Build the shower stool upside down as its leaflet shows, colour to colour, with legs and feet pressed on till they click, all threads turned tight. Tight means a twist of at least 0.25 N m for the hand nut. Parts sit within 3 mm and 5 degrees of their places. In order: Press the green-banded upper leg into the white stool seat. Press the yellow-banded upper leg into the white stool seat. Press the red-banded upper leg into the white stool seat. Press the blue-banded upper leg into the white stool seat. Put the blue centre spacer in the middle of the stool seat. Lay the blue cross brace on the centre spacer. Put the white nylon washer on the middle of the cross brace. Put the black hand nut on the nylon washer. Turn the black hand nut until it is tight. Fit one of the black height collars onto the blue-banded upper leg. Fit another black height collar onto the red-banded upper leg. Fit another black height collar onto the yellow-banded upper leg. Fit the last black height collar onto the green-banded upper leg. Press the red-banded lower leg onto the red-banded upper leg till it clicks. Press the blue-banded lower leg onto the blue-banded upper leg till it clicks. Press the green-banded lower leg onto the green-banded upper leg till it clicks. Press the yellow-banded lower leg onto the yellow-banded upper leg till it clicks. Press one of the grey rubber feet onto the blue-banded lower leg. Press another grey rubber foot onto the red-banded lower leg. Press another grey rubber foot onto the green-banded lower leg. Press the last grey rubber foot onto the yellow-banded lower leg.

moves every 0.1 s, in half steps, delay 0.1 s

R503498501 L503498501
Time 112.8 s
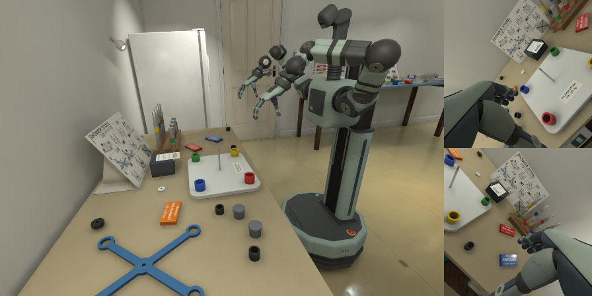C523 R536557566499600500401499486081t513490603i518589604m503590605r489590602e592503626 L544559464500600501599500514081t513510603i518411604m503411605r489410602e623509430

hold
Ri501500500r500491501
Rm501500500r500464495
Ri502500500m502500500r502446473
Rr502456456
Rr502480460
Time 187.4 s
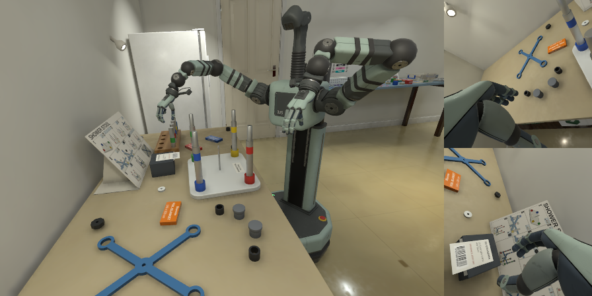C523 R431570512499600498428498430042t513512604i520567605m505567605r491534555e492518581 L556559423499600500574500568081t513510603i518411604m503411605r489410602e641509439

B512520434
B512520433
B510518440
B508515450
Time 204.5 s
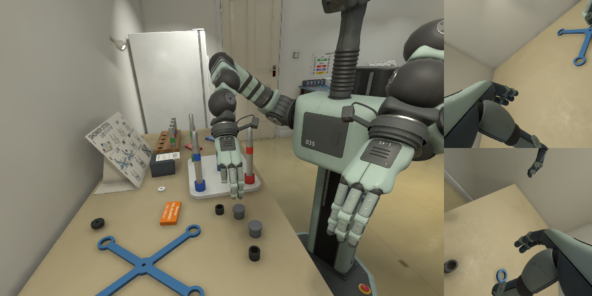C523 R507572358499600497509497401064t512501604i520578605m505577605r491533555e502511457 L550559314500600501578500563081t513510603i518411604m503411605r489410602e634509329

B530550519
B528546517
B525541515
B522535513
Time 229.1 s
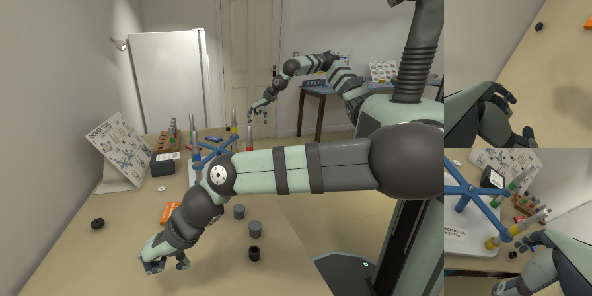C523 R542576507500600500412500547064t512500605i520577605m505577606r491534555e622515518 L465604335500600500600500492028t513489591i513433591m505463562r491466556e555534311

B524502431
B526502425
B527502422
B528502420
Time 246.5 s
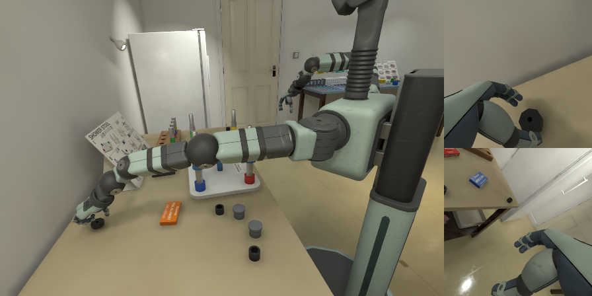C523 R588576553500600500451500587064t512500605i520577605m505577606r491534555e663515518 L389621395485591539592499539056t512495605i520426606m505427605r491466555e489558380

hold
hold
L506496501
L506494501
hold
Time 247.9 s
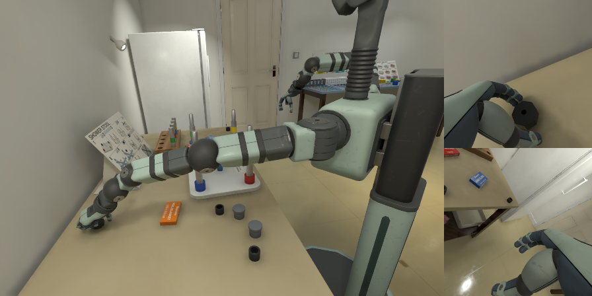C523 R588576553500600500451500587064t512500605i520577605m505577606r491534555e663515518 L390627396484590539592500539056t512495605i520426606m505427605r491466555e489563381

L504496499498500501500t500499500i500501500m500502500
Lt500495500i500504500m500505500
Lt500492500i500508500m500508500
Lt500489500i500510500m500510500
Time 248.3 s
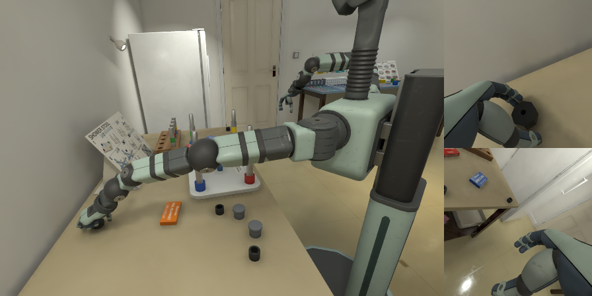C523 R588576553500600500451500587064t512500605i520577605m505577606r491534555e663515518 L390627396483591539592500539053t512494605i520428606m505429605r491466555e489562381

Lt500489500i500511500m500511500
Lt500499500i500501500m500501500
Lt501495499i500502499m500502499r500500499
Lt501490498i499503499m500503498r500500497
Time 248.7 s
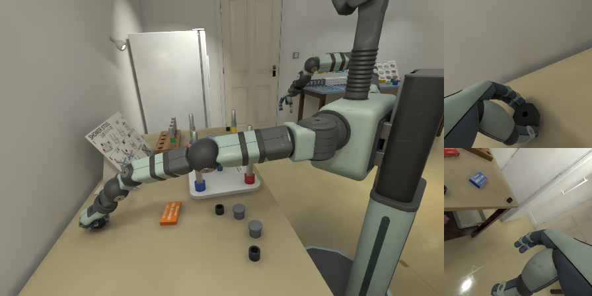C523 R588576553500600500451500587064t512500605i520577605m505577606r491534555e663515518 L390627396483591539592500539036t512486605i520437606m505437606r491466555e489562381

Lt501489498i499504499m500505499
Lt501489498i499506499m500506499
Lr500500498
Lr500500498
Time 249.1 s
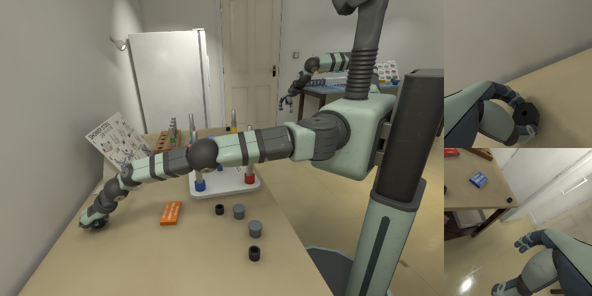C523 R588576553500600500451500587064t512500605i520577605m505577606r491534555e663515518 L390627396483591539592500539035t513484604i520436605m506437605r491466553e489562381

Lt500489498r500500498
hold
L504486499r500500498
L504472499
L509452506501502502500
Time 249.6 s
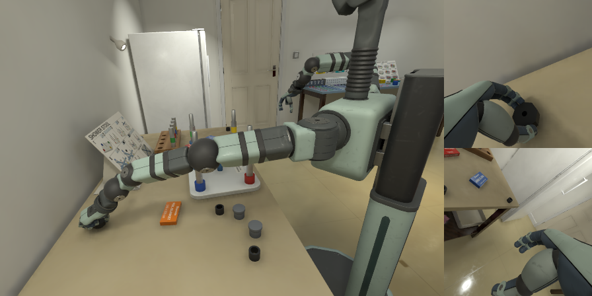C523 R588576553500600500451500587064t512500605i520577605m505577606r491534555e663515518 L390626396483591539592500539035t512484604i520437605m506437605r491466550e489562381

L518440520500506500500m499506498r500499498
L536440548500512500500
L554450575500520500500
L566456589500524500500e510466465
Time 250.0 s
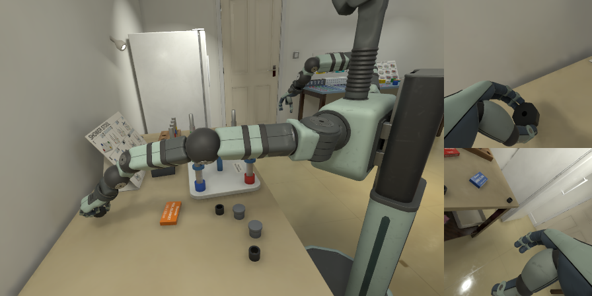C523 R588576553500600500451500587064t512500605i520577605m505577606r491534555e663515518 L393616401485590540594500535035t512484604i520437605m505437605r491465548e490552374

L567458590500524500500r500499499
L566460589500522500500
L567460590500524500500
L567460590500524500500
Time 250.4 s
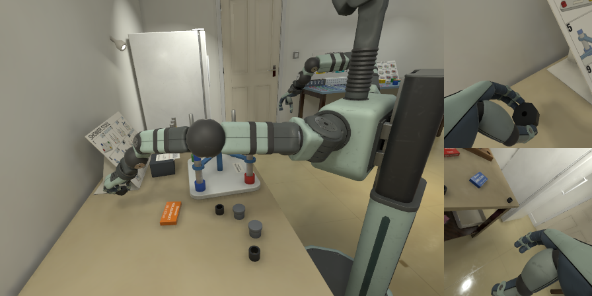C523 R588576553500600500451500587064t512500605i520577605m505577606r491534555e663515518 L406608419491591542598501520035t512484604i519437605m505437605r491464547e492545368

L566460589500524500500
L564460590500524500500
L564462590500524500500
L566462589502524499500
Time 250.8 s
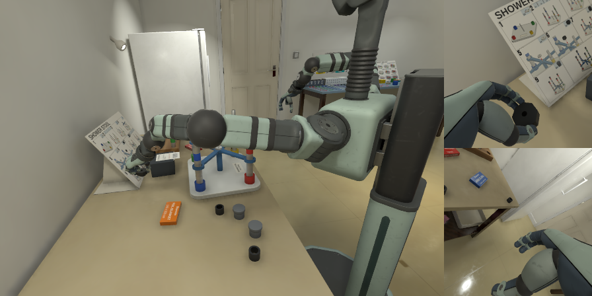C523 R588576553500600500451500587064t512500605i520577605m505577606r491534555e663515518 L420600438498591542600501502035t512484604i519437605m505437605r491464547e493540370

L566460589502522499500
L565458591500524500500e500478543
L566460589500524500500e499480546
L571462585500524500500e503478544
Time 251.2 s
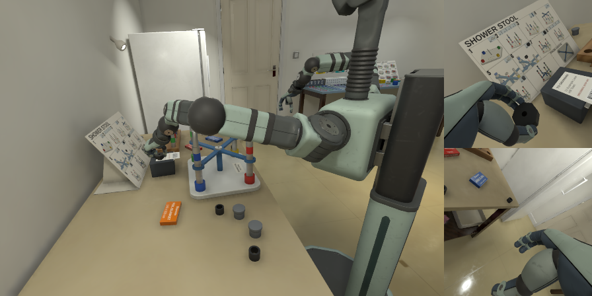C523 R588576553500600500451500587064t512500605i520577605m505577606r491534555e663515518 L433592457505590542599501486035t512484604i519437605m505437605r491464547e493534377

L577460576500524500500e505474540
L590458556500524500500t499489498i500506499e508476519
L600458535500524500500
L609466517500524500500
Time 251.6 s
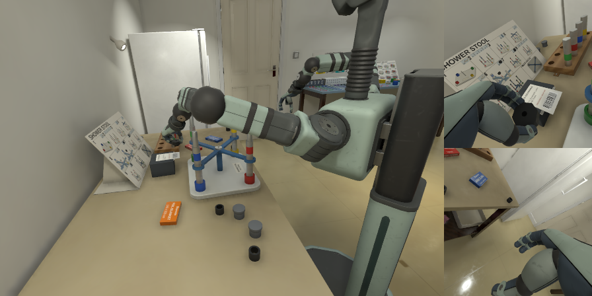C523 R588577553500600500451500587064t512500605i520577605m505577606r491534555e663515518 L449584473512591540595501469034t512484604i520437605m505437605r491464547e494529383

L613474507500524500500
L615484503502526499500
L613494504499526498500
L611506506499524498500
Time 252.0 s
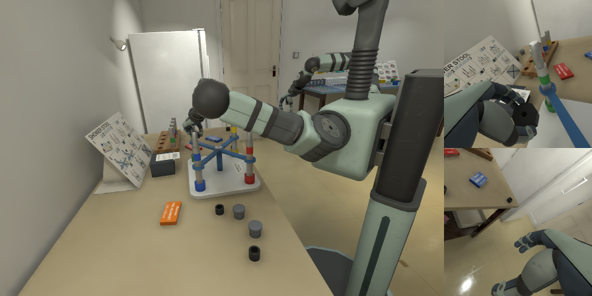C523 R588576553500600500451500587064t512500605i520577605m505577606r491534555e663515518 L472579476519591538588501453034t511484604i520437605m505437605r491464547e496526379

L600516506500520500500
L569530503500514500500
L532538501
L509528499501502497500t502489499
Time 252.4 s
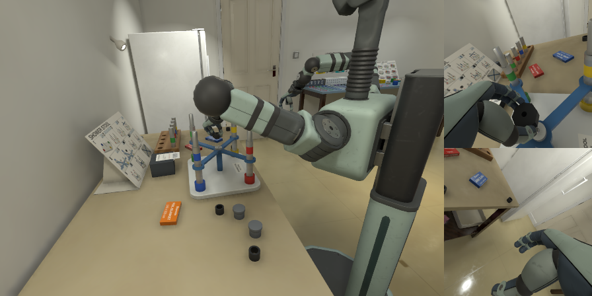C523 R588576553500600500451500587064t512500605i520577605m505577606r491534555e663515518 L492582477524591534580501441034t511484604i520437605m505437605r491464547e496524379

hold
L501500497
hold
hold
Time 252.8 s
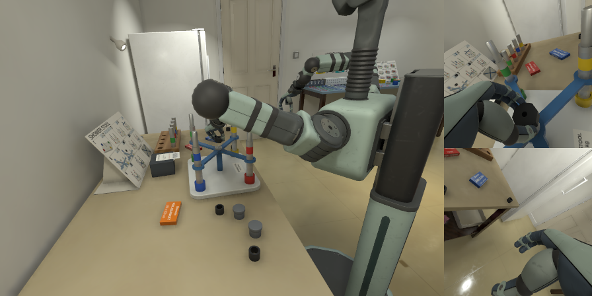C523 R588577553500600500451500587064t512500605i520577605m505577606r491534555e663515518 L493586477525590534580500440035t512484605i520437605m505437605r491464547e496526379

hold
L499500498
hold
L499500498
hold
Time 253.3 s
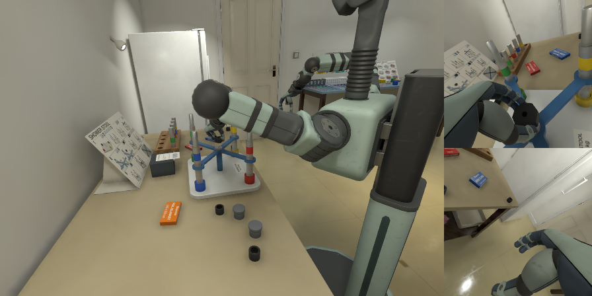C523 R588576553500600500451500587064t512500605i520577605m505577606r491534555e663515518 L493586477525590534580500440035t512484605i520437605m505437605r491464547e496526379

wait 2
L501500497
L499504498498500501500
L499508498497500499500
L497510499
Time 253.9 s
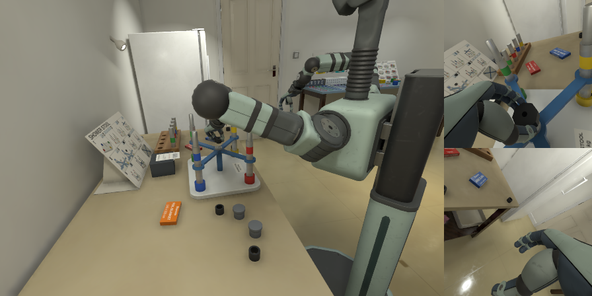C523 R588576553500600500451500587064t512500605i520577605m505577606r491534555e663515518 L492587477525591534580500440035t512484605i520437605m505437605r491464547e496526379

L497510499499500498500
L499510498
L499510498
L501510497
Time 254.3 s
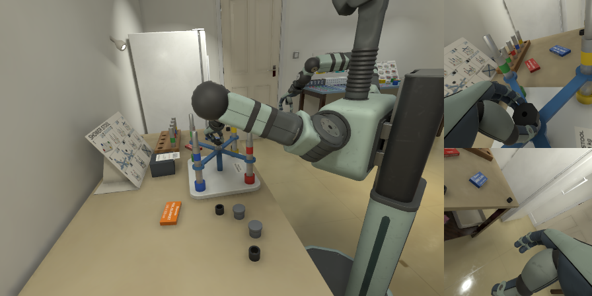C523 R588577553500600500451500587064t512500605i520577605m505577606r491534555e663515518 L492589477526591533580499440035t512484605i520437605m505437605r491464547e495527380

L501510497e495512503
L502510499
L501508497
L501496497
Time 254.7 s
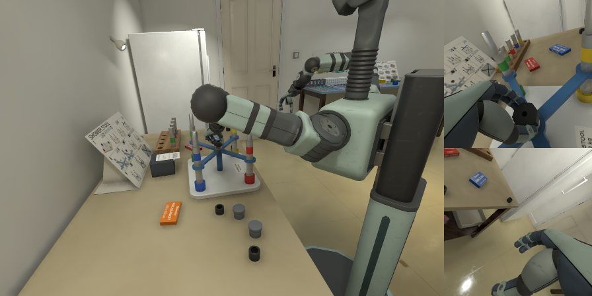C523 R588576553500600500451500587064t512500605i520577605m505577606r491534555e663515518 L492591478526591533580499440034t512484605i520437605m505438605r491464547e494529380

hold
hold
hold
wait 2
L501498497500508500500
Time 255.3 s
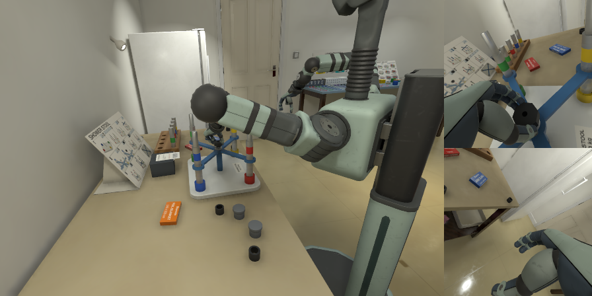C523 R588577553500600500451500587064t512500605i520577605m505577606r491534555e663515518 L492591477526591533580499440035t512484605i520437605m505437605r491464547e494528380

L502498499500516500500
L500498500500524500500
L500498500500528500500
L500498500500528500500t499488497m501506499
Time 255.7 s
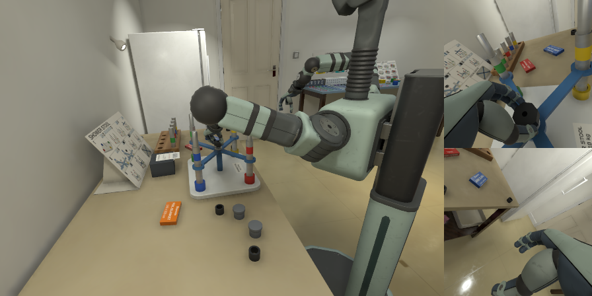C523 R588576553500600500451500587064t512500605i520577605m505577606r491534555e663515518 L492591478529591530574498432035t513484605i520437605m505438605r491464547e494530379

L501500502500528500500
L503498501500528500500
L503498501500528500500
L503500501502528499500
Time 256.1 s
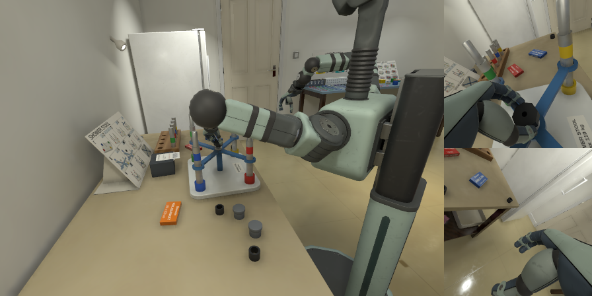C523 R588576553500600500451500587064t512500605i520577605m505577606r491534555e663515518 L492591478534591523559498419034t512484604i520437605m506437605r491464547e494531378

L503498501502528499500
L503498501500522500500
L503498501500516500500t501492499i500504500m500505499
L502498499500508500500t501497500i500501500m500502500
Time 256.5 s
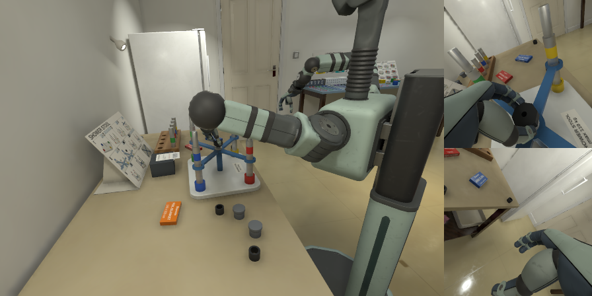C523 R588576553500600500451500587064t512500605i520577605m505577606r491534555e663515518 L492591478538591517542499409034t511484604i520437605m506437605r491464547e493532379

Lt500501500i500499500m500499500
hold
Li500499500m500499500
Lt500501500i500499500m500499500
Lt500503500i500497500m500497500
L502500499t501507500i500494500m500493500r500501502
